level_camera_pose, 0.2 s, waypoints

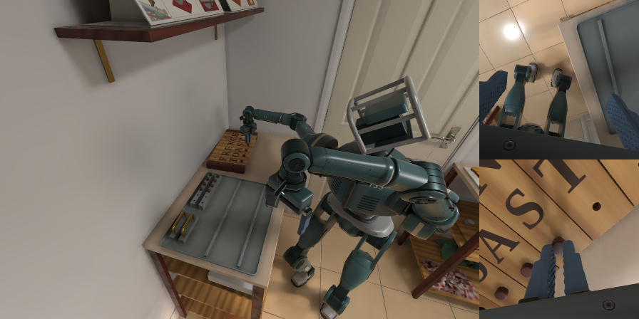R 50 777 1227, 0 100 0, 72 0 69, 10. L 121 495 389, 0 100 0, -61 0 79, 110. Base. Camera 854, -1 60 80, 100 1 0
R512694557500600500572500569010 L530624347500600500439500579110 B500500500

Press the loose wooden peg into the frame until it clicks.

R512694557500600500572500570007
